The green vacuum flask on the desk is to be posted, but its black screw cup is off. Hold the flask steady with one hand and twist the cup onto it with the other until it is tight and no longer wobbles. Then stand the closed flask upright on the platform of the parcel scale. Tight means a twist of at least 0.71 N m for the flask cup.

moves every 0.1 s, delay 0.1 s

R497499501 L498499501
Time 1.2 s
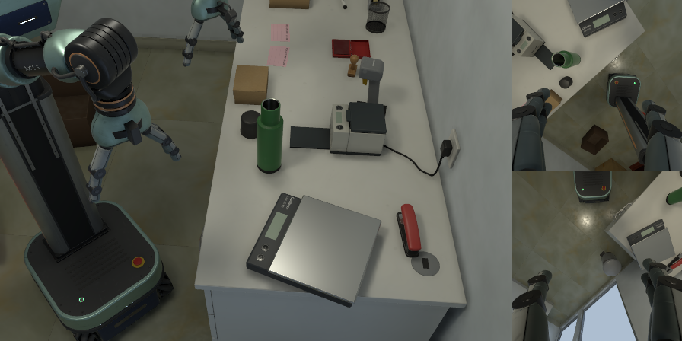C549 R450656385500600500576500565126t500425646i512574647m488574647e381619419 L475676499500600500424500435126t500575645i512426647m488426647e464622578

R497501501 L498501502
R496507501e500509500 L498507502e500510500
R496516501e500518499 L498515501e500518500
R497523501e500525500 L499522501e500522500
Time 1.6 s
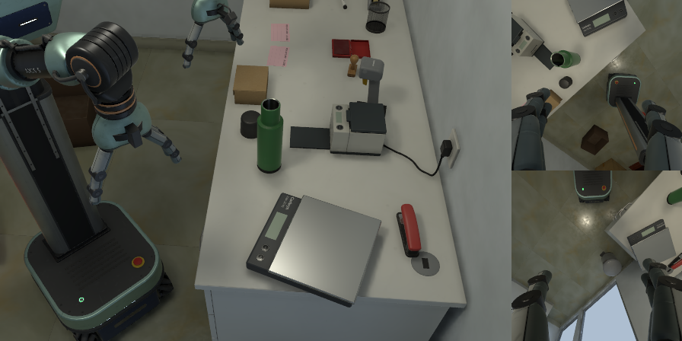C549 R450660385500600500576500565126t500425646i512574647m488574647e381623419 L475680499500600500424500435126t500575645i512426647m488426647e465626578

R497524501e500525500 L499524501e500523500
R497523501e500523500 L498522502e500523500
R497520501e500519500 L498520502e500522500
R496522501e500521500 L497521502e500523500
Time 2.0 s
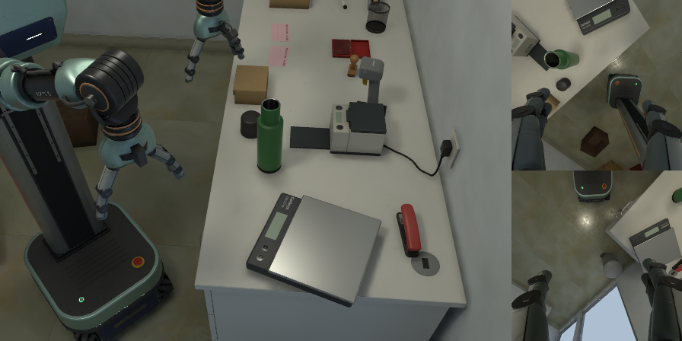C549 R450671385500600500576500565126t500425646i512574647m488574647e381634419 L475691499500600500424500435126t500575645i512426647m488426647e465636578

R496521501e500520500 L498521501e500522500
R497521501e500520500 L498521501e500522500
R497518501e500517500 L498518502e500520500
R497513501e499509500 L498512502e500516500
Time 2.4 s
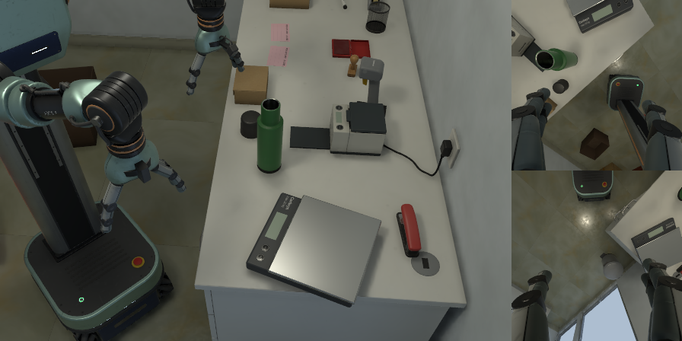C549 R450679385500600500576500565126t500425646i512574647m488574647e381641419 L475699499500600500424500435126t500575645i512426647m488426647e465643578

Re499502500 L498505502
hold
hold
hold
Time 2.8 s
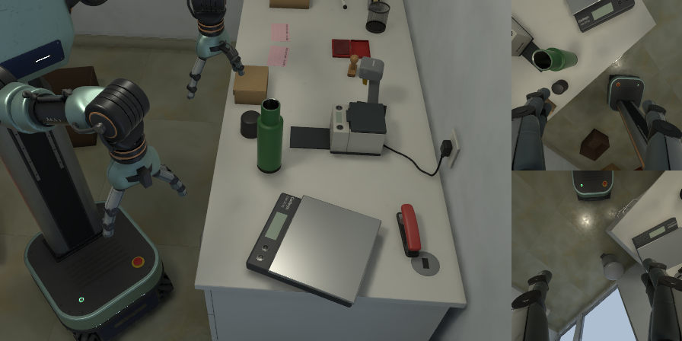C549 R450681385500600500576500565126t500425646i512574647m488574647e381644419 L475701499500600500424500435126t500575645i512426647m488426647e464648578

hold
L494498501499498505500t500496500i500504500m500504500e502508498
L488496500498495513500t500488500i500512500m500512500e502517498
L479491498497493523500t500493503i500505502m500505502e502523498
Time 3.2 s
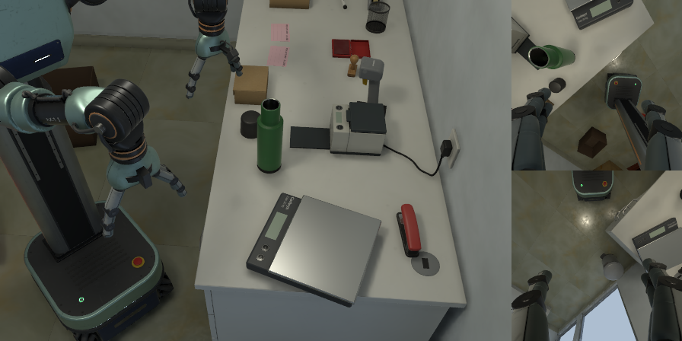C549 R450681385500600500576500565126t500425646i512574647m488574647e381644419 L472701499491600499427492432122t500570646i512431647m488431647e465651578

L472485496495492531500t500499500i500501500m500501500e502525494
R497500501 L467481494494494537500t500500499i500503499m500503499e502530492
L464480493494496540500t500500498i500502499m500502499e501534492
L464480493494498541500t500498499i500503499m500503499
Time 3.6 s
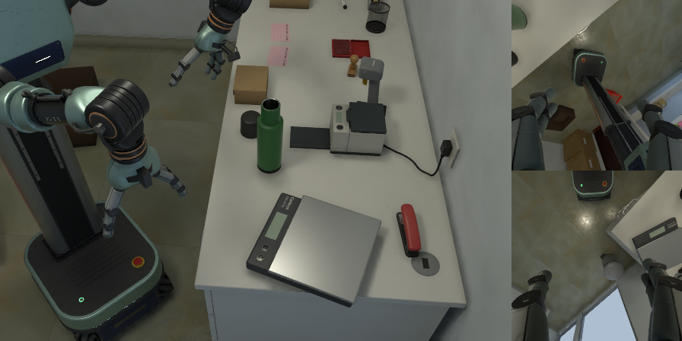C549 R450681385500600500576500565126t500425646i512574647m488574647e381644419 L458693496442581488448453429114t500567646i512436647m488436647e465662575

L464483494494499542500t500496500i500502500m500502500
L466485496495500543500t500490502i500508501m500508501
L469488497496500543500t500498500i500501500m500501500
L473492499497500542500t500495501i500505501m500505501
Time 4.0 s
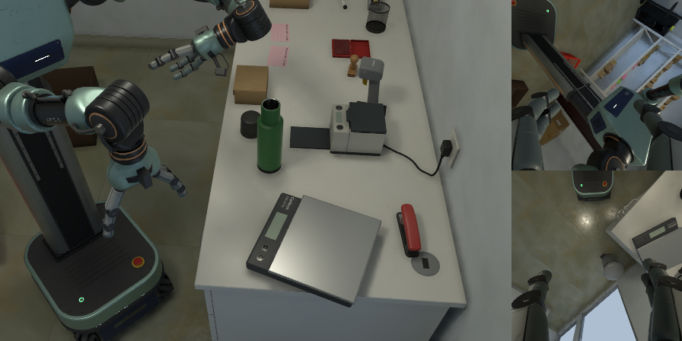C549 R450681385500600500576500565126t500425646i512574647m488574647e381644419 L446686493409538483482428433104t500561647i512440647m488440647e463674573

L476494500497500543500t500487501i500511501m500511501
L481496502498500542500t500502499i500498499m500498499
L485498503498501542500i500495499m500495499
L490501505498501542500
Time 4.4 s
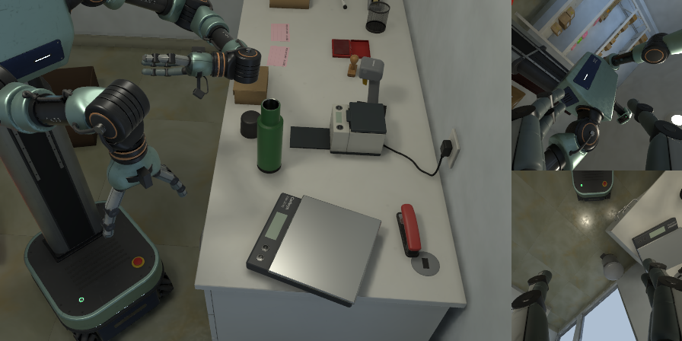C549 R450681385500600500576500565126t500425646i512574647m488574647e381644419 L436682493407468483535432436101t500559646i512442647m488442647e448701570

L494503506497501541500
L499506509496501542500
L502509511494501542500
L505512512492502540500
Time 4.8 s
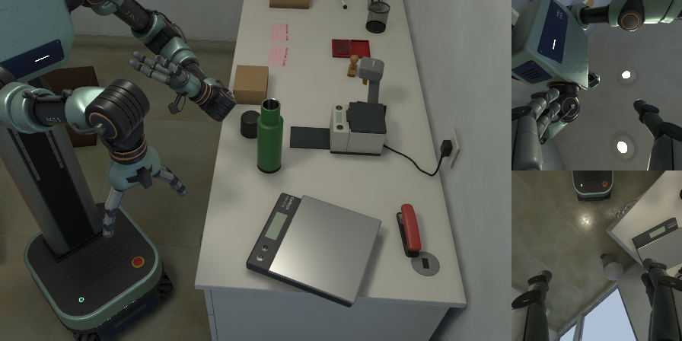C549 R450681385500600500576500565126t500425646i512574647m488574647e381644419 L437683496438423487565457438108t500563646i512438647m488438647e430715568

L508516514490503540500
L510520516487503539500
L512524518485503538500
L515530521482503537500
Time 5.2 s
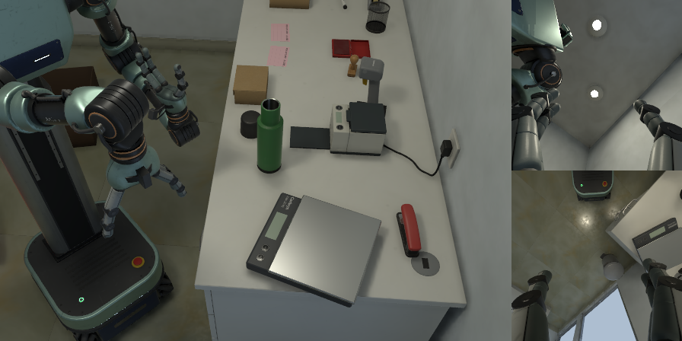C549 R450681385500600500576500565126t500425646i512574647m488574647e381644419 L443692505500400507579496438108t500563646i512438647m488438647e395726559

L517534523480503536500
L520541525477504535500
L522545526475504533500
L524549527475504530500
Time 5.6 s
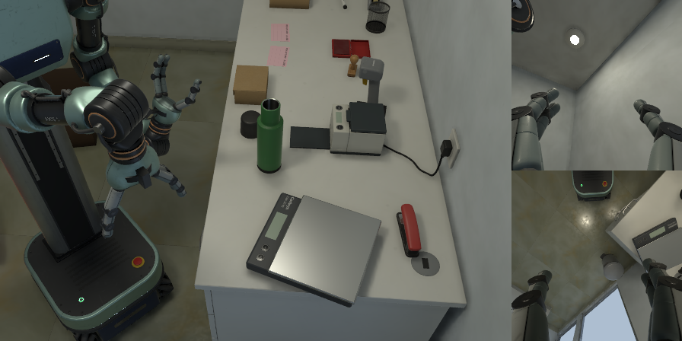C549 R450681385500600500576500565126t500425646i512574647m488574647e381644419 L453711516549421536572514432108t500563646i512438647m488438647e377726550

L526550527476505526500
L526550526477505523500
L527551526478505522500
L527552525479505521500
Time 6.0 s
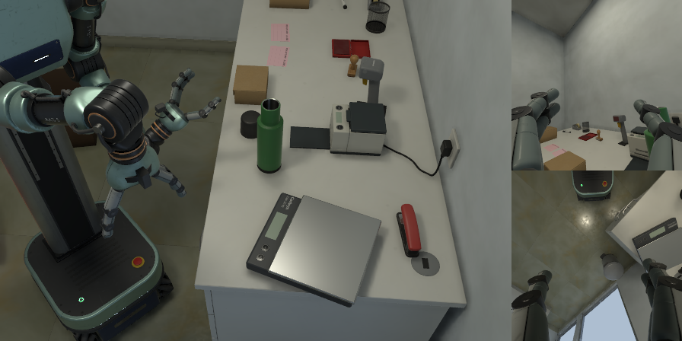C549 R450681385500600500576500565126t500425646i512574647m488574647e381644419 L465734528575459553562513422108t500563646i512438647m488438647e374725552

L527551524480505520500
L526550523481505520500
L525550523481504520500
L521547521482503518500
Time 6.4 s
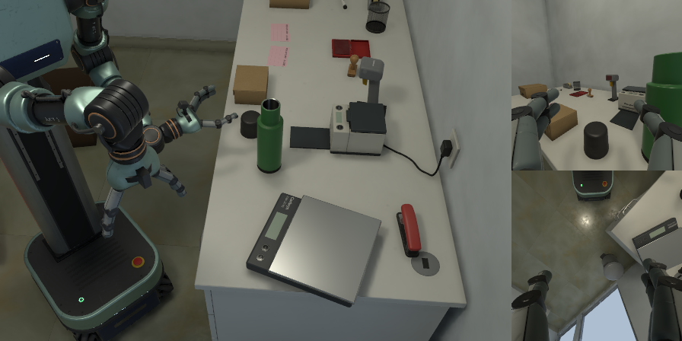C549 R450681385500600500576500565126t500425646i512574647m488574647e381644419 L477758538585499553553506416108t500563646i512438647m488438647e382723561

L516538517485502515500
L512530513488501513500
L508521509491501510500
L503510505
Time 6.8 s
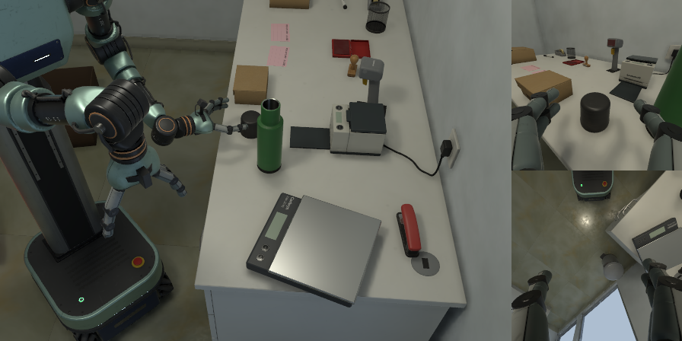C549 R450681385500600500576500565126t500425646i512574647m488574647e381644419 L483772544584522550551501414108t500563646i512438647m488438647e388722568

hold
hold
hold
L499499500
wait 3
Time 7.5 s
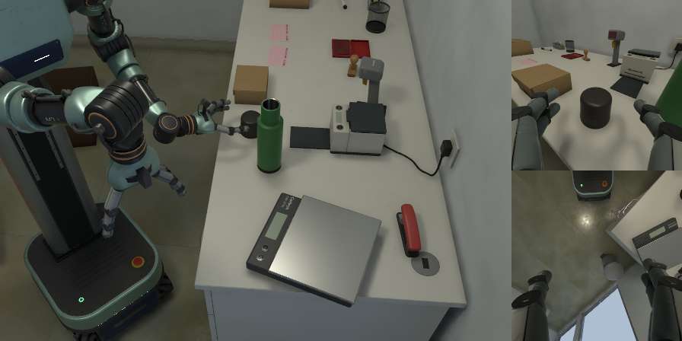C549 R450681385500600500576500565126t500425646i512574647m488574647e381644419 L483774544583525549550500414108t500563646i512438647m488438647e390721570

L498498500
hold
L498498501
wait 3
L502505502t500494500i500504500m500504500
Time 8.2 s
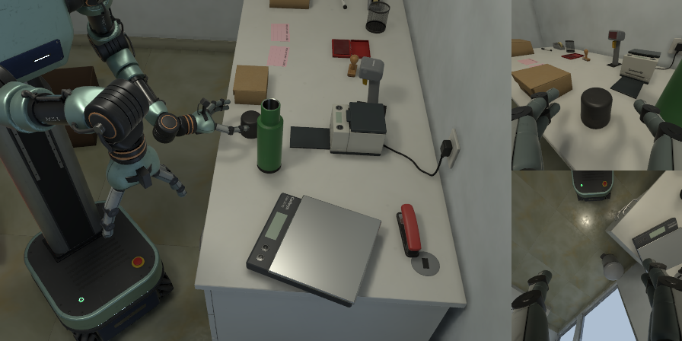C549 R450681385500600500576500565126t500425646i512574647m488574647e381644419 L483774544583525549551500414108t500563646i512438647m488438647e390721570

L506511504
L508514505499500500500i500504500m500504500
L509515505i500505500m500505500
L509515506500500501500t500499500i500505500
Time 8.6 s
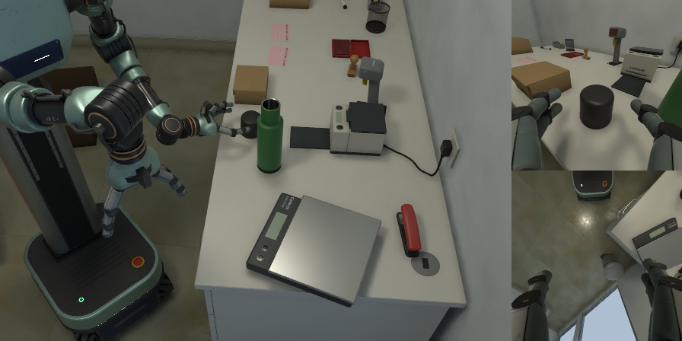C549 R450681385500600500576500565126t500425646i512574647m488574647e381644419 L486779546583526549551499414099t500558645i512442647m488442647e393722568

L509515507t500499500i500505500m500505500
L510513507t500498500i500505500m500505500
L511510507t500497500i500505500m500505500
L510505506t500496500i500505500m500505500
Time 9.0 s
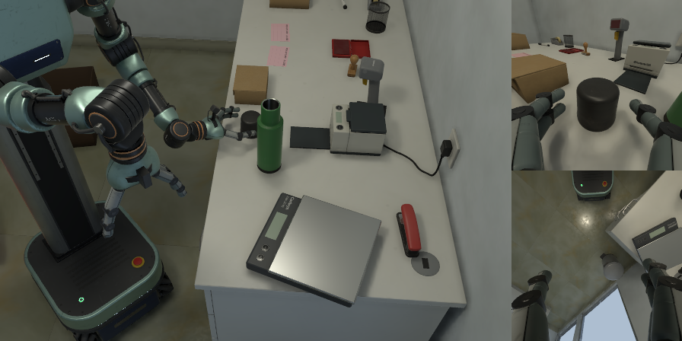C549 R450681385500600500576500565126t500425646i512574647m488574647e381644419 L490785549583526549551500414092t500556646i512447647m488447647e397723567

L507502505t500496500i500505500m500505500
L503500503t500496500i500505500m500505500
Lt500497500i500505500m500505500
Lt500496500i500505500m500505500
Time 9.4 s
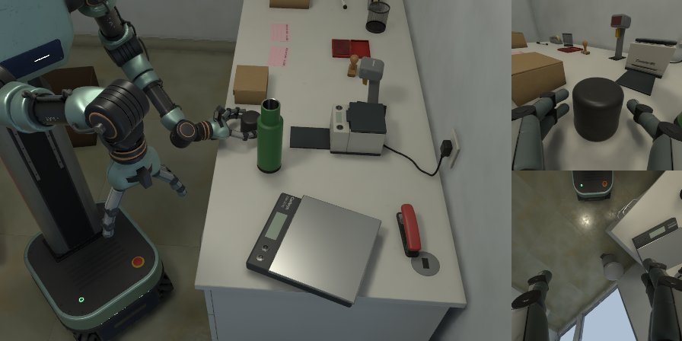C549 R450681385500600500576500565126t500425646i512574647m488574647e381644419 L494787551583526549551500414082t500552646i512453647m488453647e400723567

Lt500496500i500505500m500505500
Lt500496500i500505500m500505500
Lt500496500i500505500m500505500
Lt500496500i500505500m500505500
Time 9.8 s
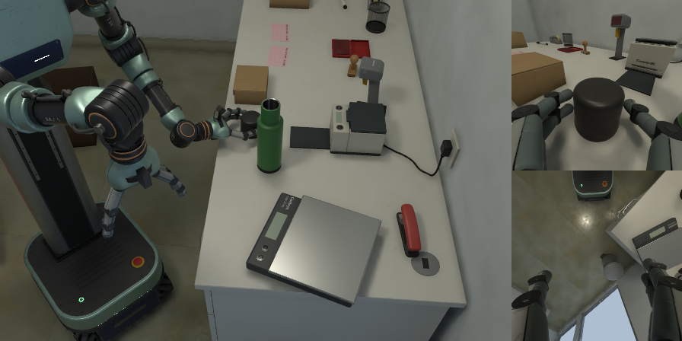C549 R450681385500600500576500565126t500425646i512574647m488574647e381644419 L494787551583526549551500414072t500547645i512459647m488459647e400723567

Lt500501500i500501500m500505500
Lt500498500i500501500m500501500
L499497500t500494500i500504500m500503500
L499490500t500488499i500507499m500506499
L498479499i500508499m500507499
L496466497500499499500t500489499i500509499m500509499
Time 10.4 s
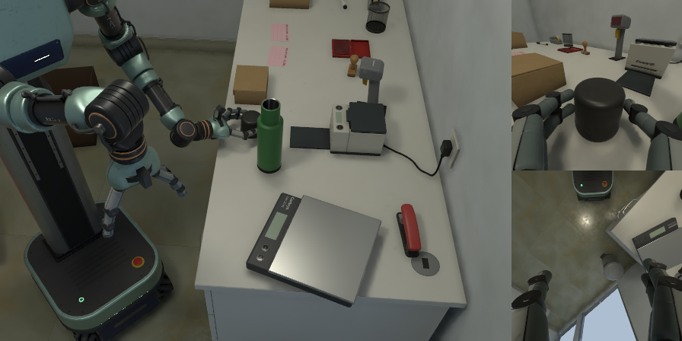C549 R450681385500600500576500565126t500425646i512574647m488574647e381644419 L494784551583526549551500414068t500546645i512460647m488461647e400722570

L495455493501498498500i500510499
L493449489501497498500
L490446485501497497500
L490447484502497497500
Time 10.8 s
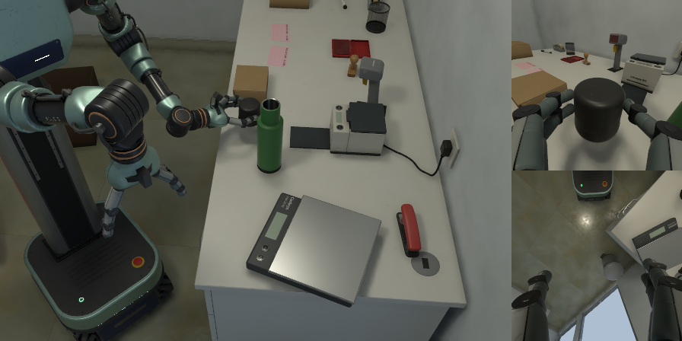C549 R450681385500600500576500565126t500425646i512574647m488574647e381644419 L492767548582525551553500415067t500545645i512461647m488461647e399719575

L491445484502497497500
L493447485502497496500
L494446485502497496500
L497446483502498496500
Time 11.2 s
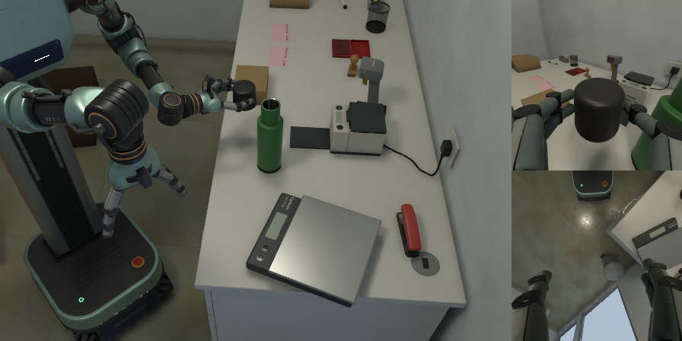C549 R450681385500600500576500565126t500425646i512574647m488574647e381644419 L489745541581521555556499417067t500545645i512461647m488461647e399718575

L500446481502499496500
L506451478502500496500
L513454473502501496500
L522465466503502496500
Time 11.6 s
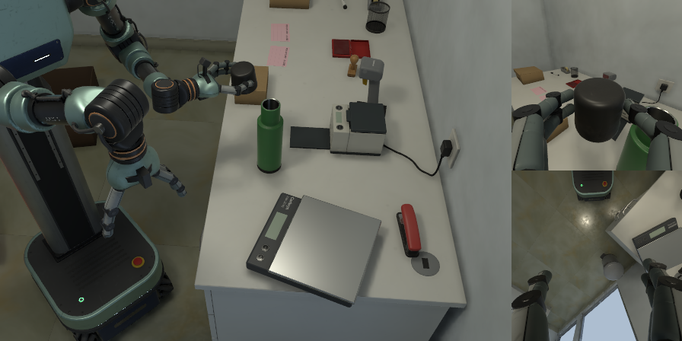C549 R450681385500600500576500565126t500425646i512574647m488574647e381644419 L489723533581516556557499418067t500545645i512461647m488461647e402722568

L527479463503503496500
L528495464503504497500
L525508469502505497500
L515516481501504498500
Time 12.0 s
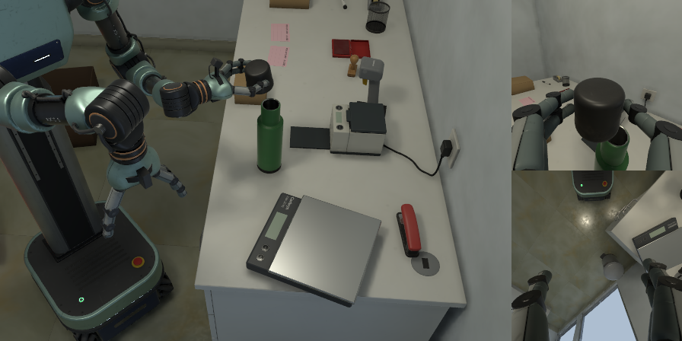C549 R450681385500600500576500565126t500425646i512574647m488574647e381644419 L502714516584509553554500416067t500545645i512461647m488461647e409729547

L506517491
L501511498
L499503500500501500500
hold
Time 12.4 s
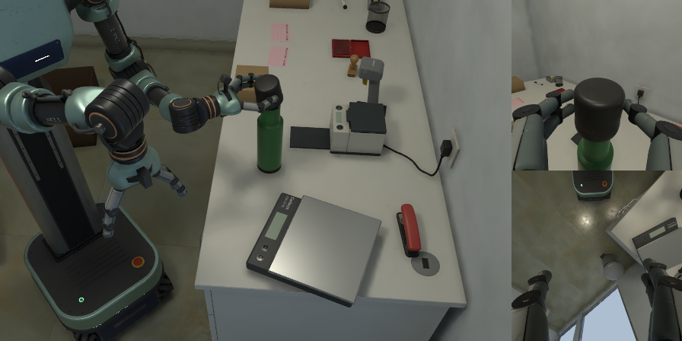C549 R450681385500600500576500565126t500425646i512574647m488574647e381644419 L506719512585508551552499414067t500545645i512461647m488461647e408730544

hold
hold
L498505499501500499500
L497511499
